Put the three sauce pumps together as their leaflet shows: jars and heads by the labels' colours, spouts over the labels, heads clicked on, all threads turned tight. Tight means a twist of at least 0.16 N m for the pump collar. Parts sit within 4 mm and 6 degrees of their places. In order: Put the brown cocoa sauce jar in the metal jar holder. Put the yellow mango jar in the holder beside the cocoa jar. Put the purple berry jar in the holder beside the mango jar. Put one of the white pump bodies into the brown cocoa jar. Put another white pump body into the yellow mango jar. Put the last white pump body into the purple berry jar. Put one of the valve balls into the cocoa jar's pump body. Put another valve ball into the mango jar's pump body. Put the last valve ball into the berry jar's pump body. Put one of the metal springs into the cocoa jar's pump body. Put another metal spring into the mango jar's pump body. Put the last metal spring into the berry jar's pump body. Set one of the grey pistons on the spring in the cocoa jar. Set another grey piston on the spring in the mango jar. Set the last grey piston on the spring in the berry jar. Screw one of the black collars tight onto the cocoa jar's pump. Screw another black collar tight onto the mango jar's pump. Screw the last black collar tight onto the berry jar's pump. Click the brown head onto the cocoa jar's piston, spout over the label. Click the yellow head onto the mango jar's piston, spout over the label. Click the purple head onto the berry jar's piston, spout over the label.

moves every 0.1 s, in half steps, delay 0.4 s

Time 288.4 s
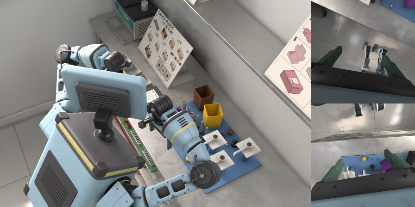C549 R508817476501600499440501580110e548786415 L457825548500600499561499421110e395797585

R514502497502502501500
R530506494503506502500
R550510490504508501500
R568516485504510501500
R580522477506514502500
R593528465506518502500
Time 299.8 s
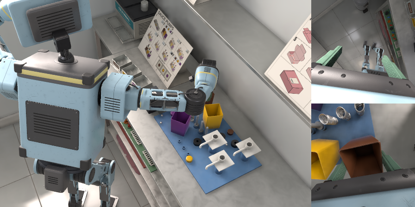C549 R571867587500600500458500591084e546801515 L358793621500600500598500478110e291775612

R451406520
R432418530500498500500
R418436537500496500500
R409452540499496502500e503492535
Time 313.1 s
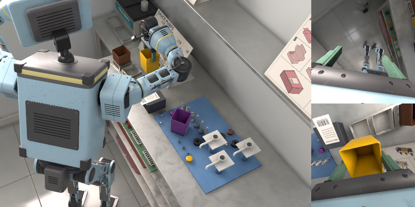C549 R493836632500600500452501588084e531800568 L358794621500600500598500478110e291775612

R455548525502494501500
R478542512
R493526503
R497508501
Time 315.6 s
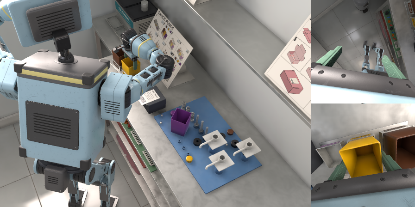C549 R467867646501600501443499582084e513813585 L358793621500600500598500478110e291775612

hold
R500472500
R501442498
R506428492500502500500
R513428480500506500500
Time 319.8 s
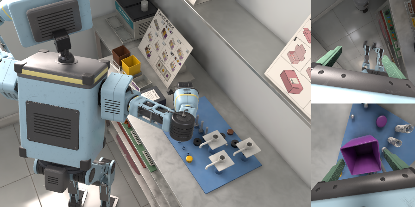C549 R538866544499600500543500590106e530788471 L358793621500600500598500478110e291775612

R500500500500500500460
R500500500500500500460
R500500500500500500460
R500500500500500500490
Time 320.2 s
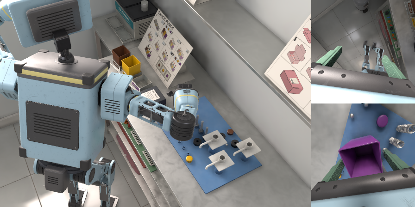C549 R538868544500600500543500590106e530788472 L358793621500600500598500478110e291775612

R500500500500500500490
R500500500500500500490
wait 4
R499472502e496506492
R497442505e492504487
R492420516500496500500e498500496
R483410529498490499500e510502514
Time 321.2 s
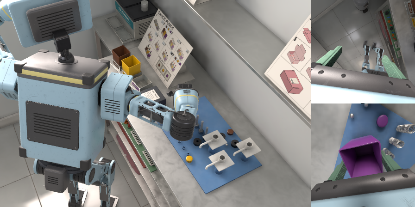C549 R538868544500600500543500590084e530788472 L358793621500600500598500478110e291775612

R470416549498482499500e527508535
R457432565500476500500
R449450577500472500500
R445464583500468500500
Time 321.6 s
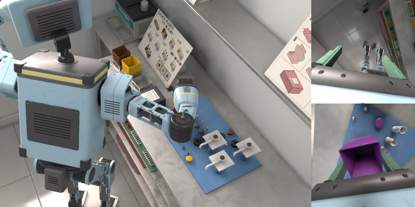C549 R537857545499600500542500591084e529788470 L358793621500600500598500478110e291775612

R441478588502466501500
R442490591502468501500
R440498590500468500500
R441502588500466500500
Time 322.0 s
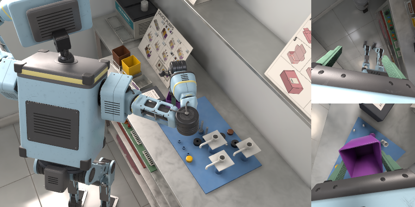C549 R528841558500600499526500597084e537790482 L358793621500600500598500478110e291775612

R440504590502466501500
R439508589502466501500e497520620
R440510587500466500500
R441508588500466500500
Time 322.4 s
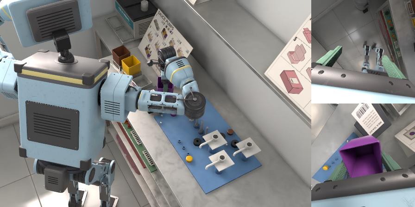C549 R515838577500600499501501600084e546796509 L359793621500600500598500478110e291775612

R441512588502466501500
R441516588503468499500
R443526582501470498500
R449534574500472500500
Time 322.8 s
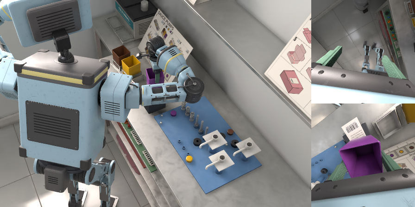C549 R502840597500600499475501597084e545801536 L359793621500600500598500478110e291775612

R466540552502480501500
R483538529502488501500
R495524511e496504507
R499508502
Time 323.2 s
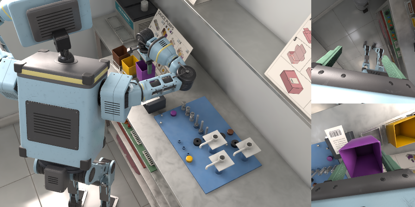C549 R489844616501600499452501588084e536805559 L358793621500600500598500478110e291775612

hold
hold
R503512499
R504524498
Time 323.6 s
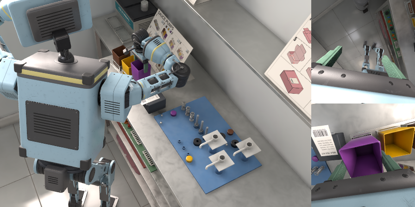C549 R483851624500600499443500582084e532809566 L359793621500600500598500478110e291775612

R503532499
R500534500
R498540499
R500544500501498498500
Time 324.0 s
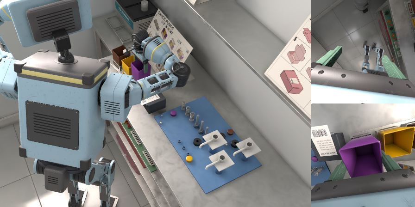C549 R483852624500600500443500582084e532809566 L358793621500600500598500478110e291775612

R500540500
R500532500
R500518500
hold
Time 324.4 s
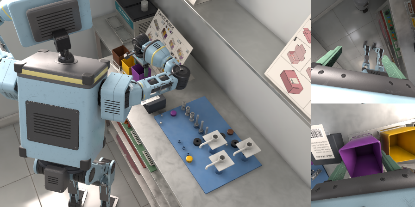C549 R484860624500600500443500582084e532812565 L358793621500600500598500478110e291775612

hold
R500502500500500500512
hold
hold
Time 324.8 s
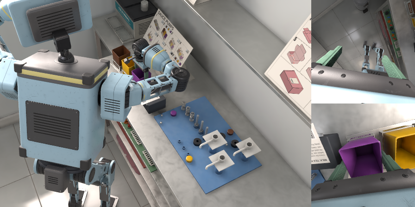C549 R484867624501600500443500582084e532815564 L358793621500600500598500478110e291775612

hold
hold
hold
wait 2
R500472500
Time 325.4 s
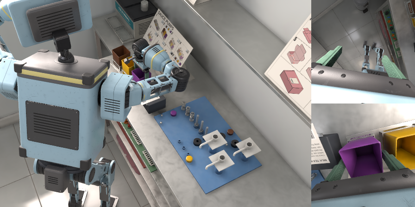C549 R484867624501600500443500582096e531815564 L358793621500600500598500478110e291775612

R501444498
R507428493500502500500
R515428481500504500500
R534434460500508500500
R551448438499510502500
R562464424499512502500
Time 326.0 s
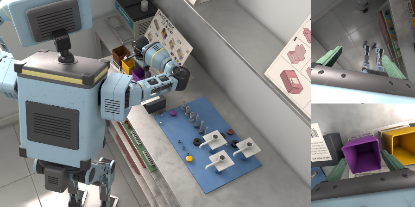C549 R484859623501600500443500582096e532811564 L358793621500600500598500478110e291775612

R567476417500512500460
R568488416498512499460
R568494416498512499460
R569498414499514502500
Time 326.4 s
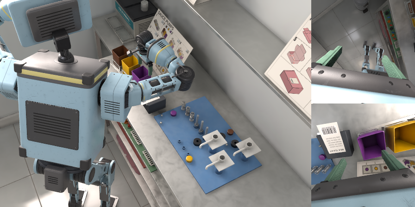C549 R491847615500600500447500585096e538807556 L358793621500600500598500478110e291775612

R569500414499514502500
R569500414498512499500
R571500415498512499500
R569500414500514500500e476470384
